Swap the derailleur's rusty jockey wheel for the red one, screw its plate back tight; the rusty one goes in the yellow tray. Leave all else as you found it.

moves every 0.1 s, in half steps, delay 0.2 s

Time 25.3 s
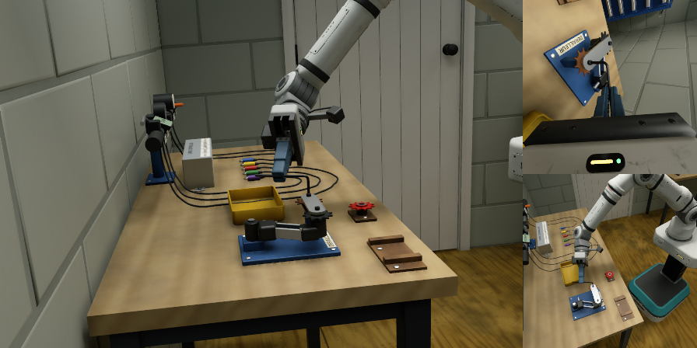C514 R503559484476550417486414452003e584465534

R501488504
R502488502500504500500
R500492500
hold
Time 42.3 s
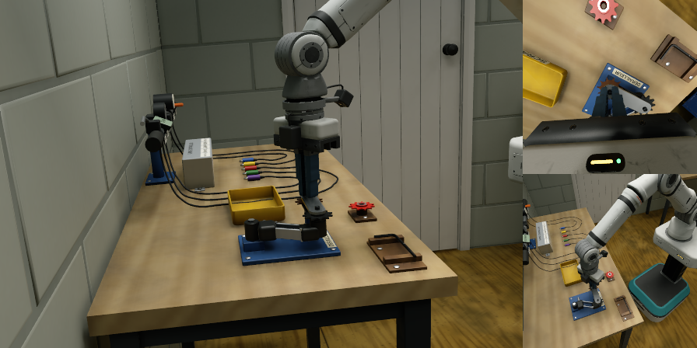C514 R515567481501600500570499429007e591462509

R500498500500388502500
R500498500500388500500
R500498500500388500500
R500498500502388502500
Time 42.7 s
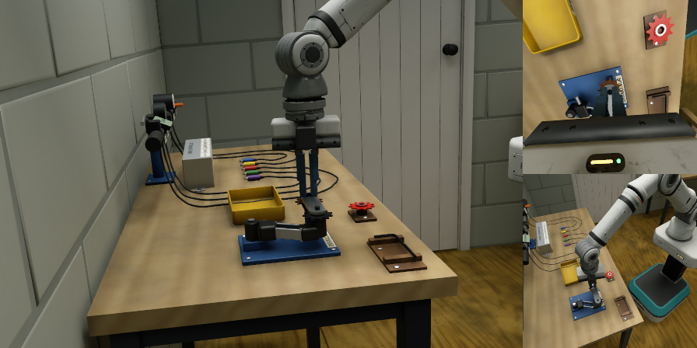C514 R515567481500600500600500503007e591462509

R500498500500390502500
R500498500500390502500
R500498500500388500500
R500498500500388502500
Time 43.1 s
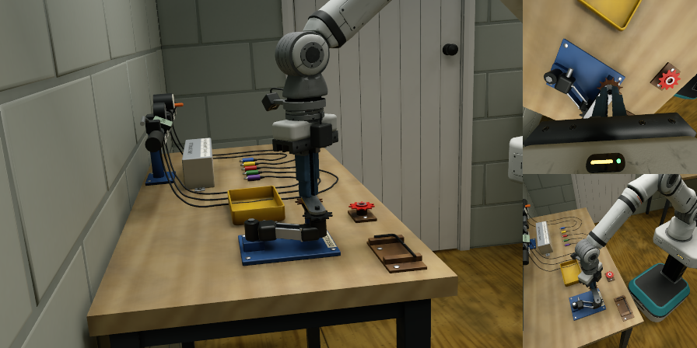C514 R515567481500600500567500574007e591462509

R500498500500396502510
R500498500500434502507
R500498500500474500500
hold
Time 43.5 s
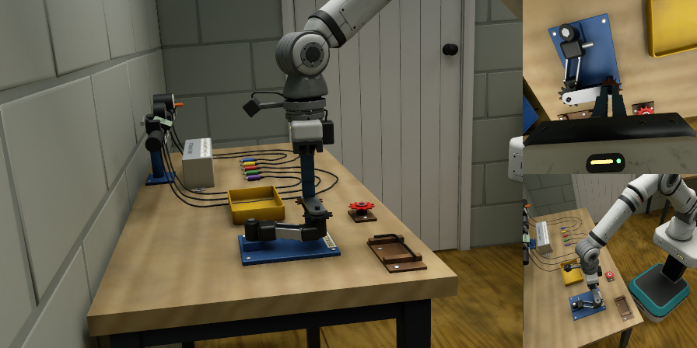C514 R515567481500600500497500600007e591462509

hold
hold
R502500500500546500500
R502500500500590500500
R500500500500610500500
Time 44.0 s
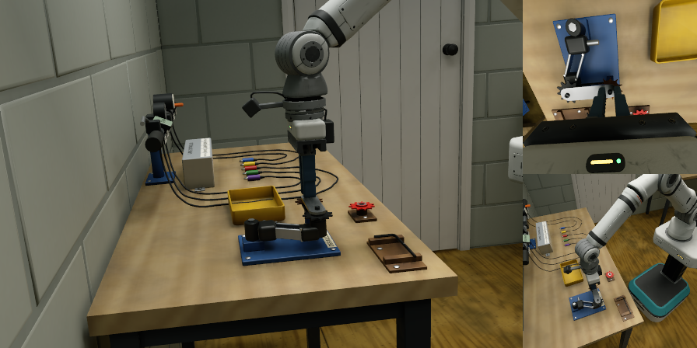C514 R515566481500600499493501600014e591462509

R500500500500612500500
R502500500500612498500
R502498500500612498500
R500498500500612500500
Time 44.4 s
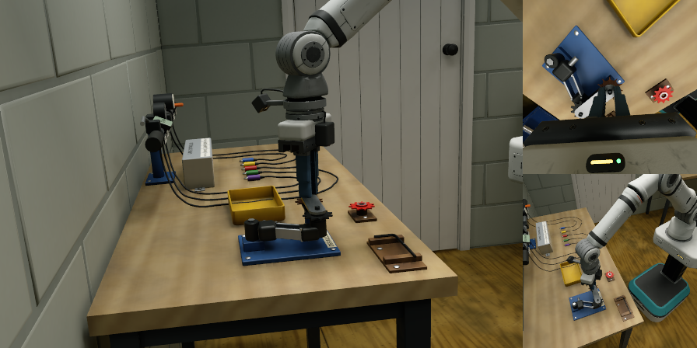C514 R515566481500600500560500580014e592462509

R500500500500612500500
R500500500498612500500
R500500500498612500500
R502500500500612500500
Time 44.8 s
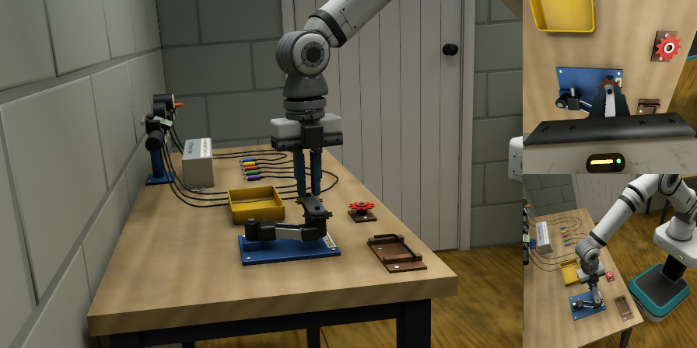C514 R516566481500600500599500511014e592462509

R502500500500610498500
R500498500498610498500
R500498502498612500500
R500500500500612500500
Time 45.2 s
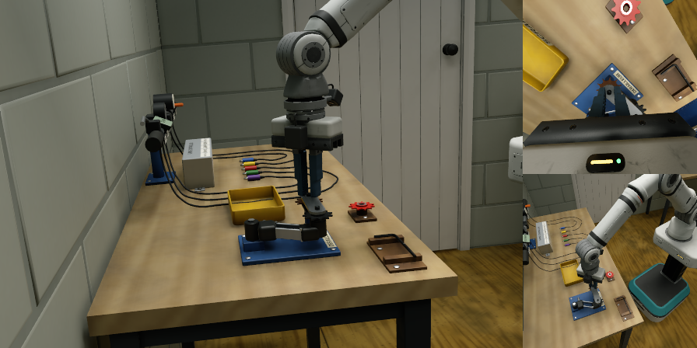C514 R516566481500600500576500435014e592462509

R502500500500612500500
R500500500500612500500
R500498500500612500500
R500500500498612500500
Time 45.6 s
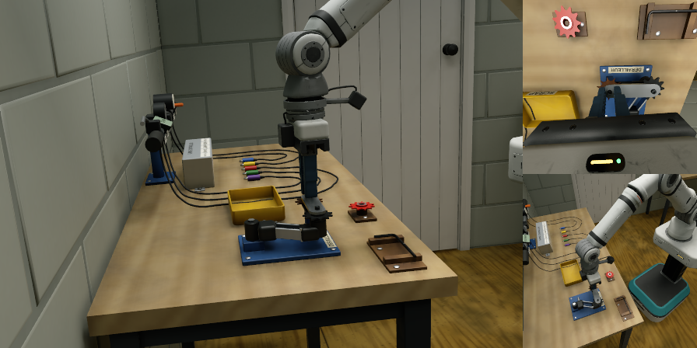C514 R516567481500600500505500400014e592462509

R500500500498612500500
R502498500498612500500
R502498500500610498500
R500500500500610498500
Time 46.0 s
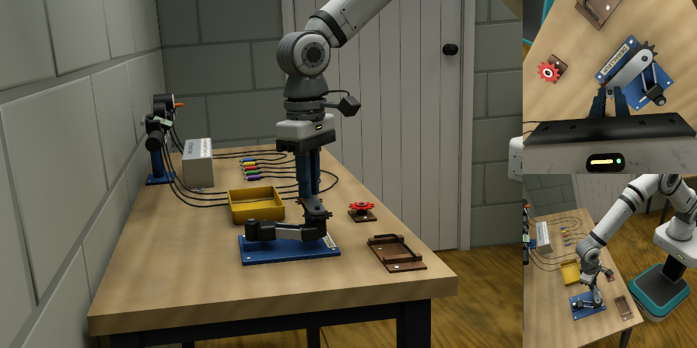C514 R516567481500600500430500428014e592462509

R500500500500612500500
R500500500500612500500
R502498500498612500500
R500500500498612500500
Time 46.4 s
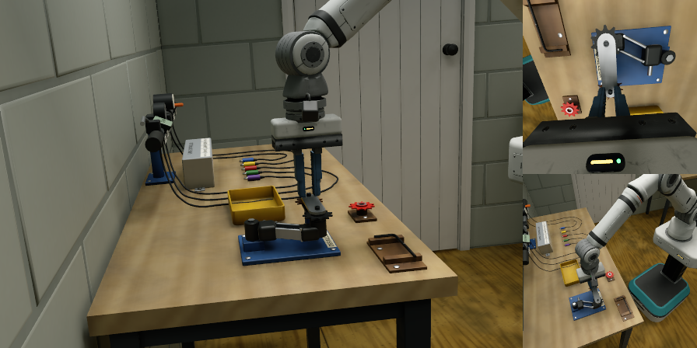C514 R516566481500600500400500501014e592462509

R500500500500604500500
R500500500500566500500
R500500500500526500500
hold
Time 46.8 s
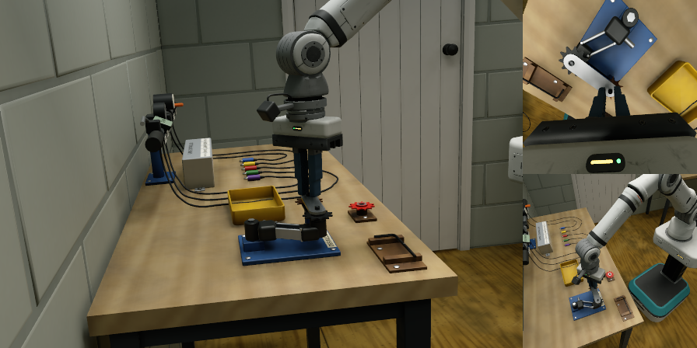C514 R516566481500600500431500572014e592462509

hold
hold
R500498500500498500486
hold
hold
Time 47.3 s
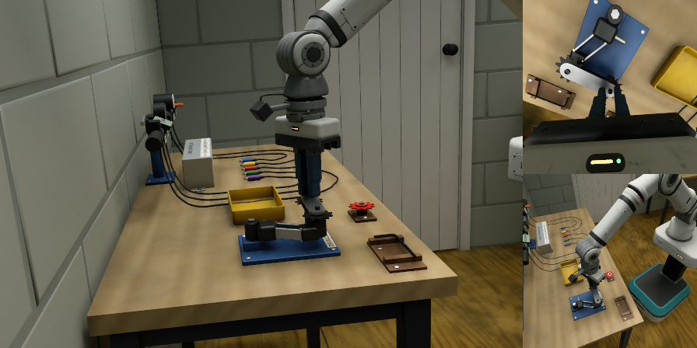C514 R516566481500600500440500580014e592462509

R500500500
R500500500500494500500
R500500500500456500500
R500500500500414502500
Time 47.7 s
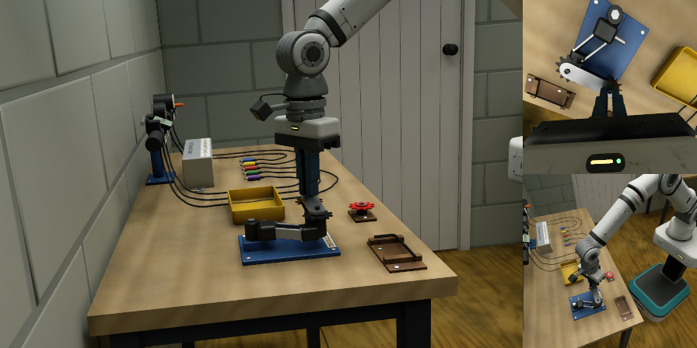C514 R516566481500600500439500579007e592462509

R500500500500392502500
R500500500500388500500
R500500498502388500500
R500500498502390500500
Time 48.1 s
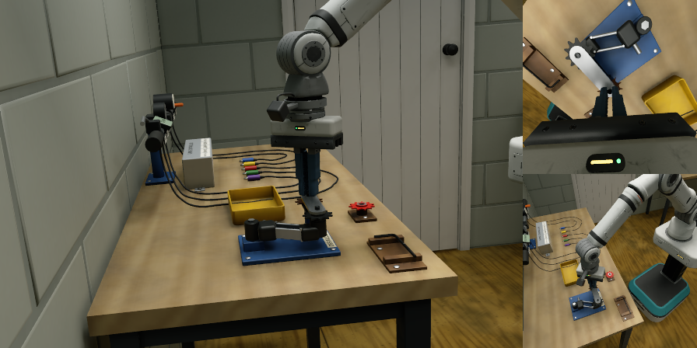C514 R516566481499600499408500539007e592462510

R502500498500390500500
R502500498500388500500
R502500498500388500500
R502500498500388500500
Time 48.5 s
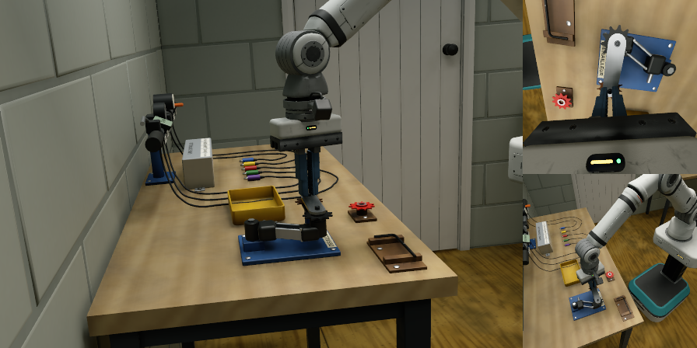C514 R515566481500600500408500460007e592462509

R502500500500388500500
R502500500500388500500
R502500500500388500500
R502500500502388500500
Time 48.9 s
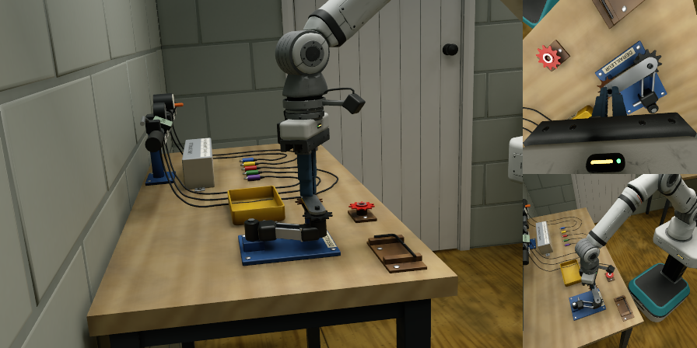C514 R515566481500600499467499406007e592462510

R502500500502388500500
R502500500502388500500
R502500500502390500500
R502500500502390500500
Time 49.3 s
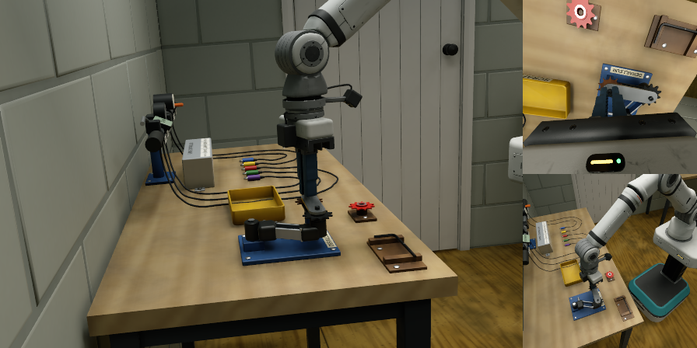C514 R515566481500600499546499411007e592462509

R502500502500388500500
R502500502500388500500
R502500502502388500500
R502500502502388500500
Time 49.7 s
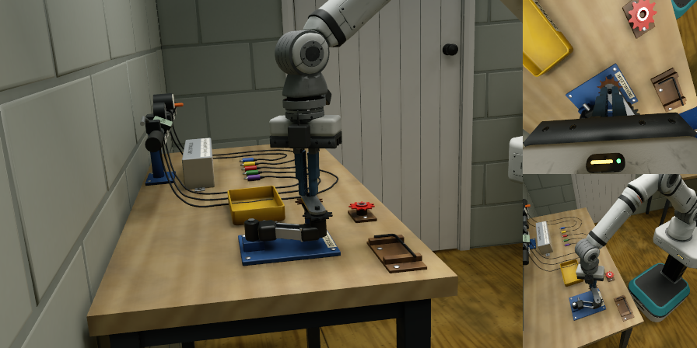C514 R515566481500600500596500472007e591462509

R502500502502388500500
R502500502500388500500
R502500502500388500500
R500500502502390500500
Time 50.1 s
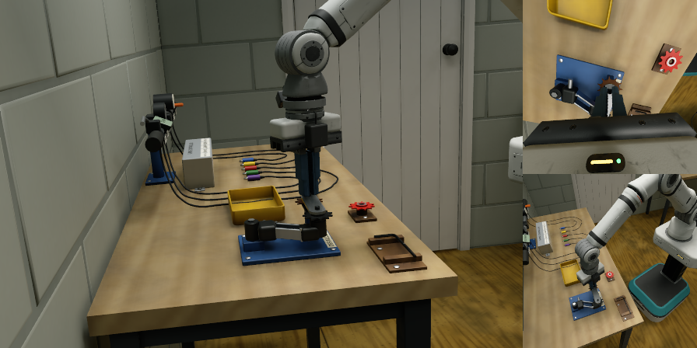C514 R516566481500600500586500551007e592462509

R500500502502390502500
R500500502500396502510
R500500500500432500507
hold
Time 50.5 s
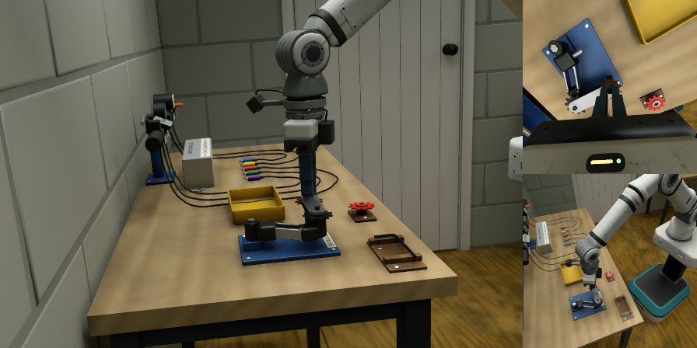C514 R516566481500600501523500597007e592462509

R500500500
hold
hold
hold
R500498500500544500500
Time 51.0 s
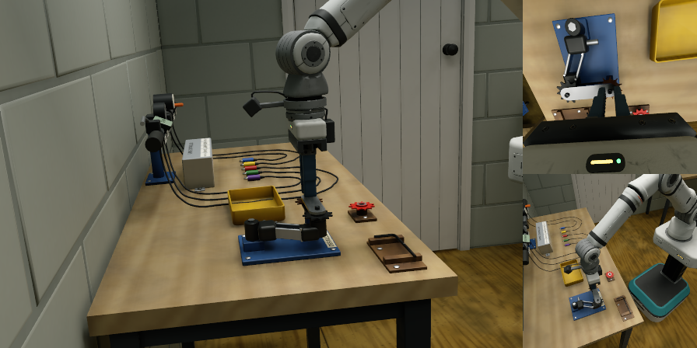C514 R516566481500600500493500600014e592462509

R500498500500590500500
R500500500498610500500
R502500500498612500500
R502500502500612500500
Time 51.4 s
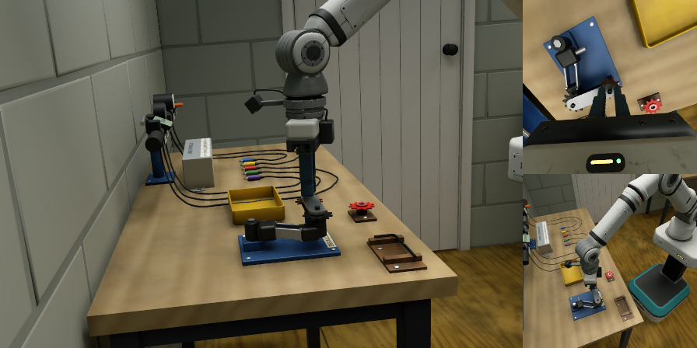C514 R516566481500600500534500594014e592462509

R500498500500612500500
R500500500500612500500
R500500500500612500500
R500500500500610500500
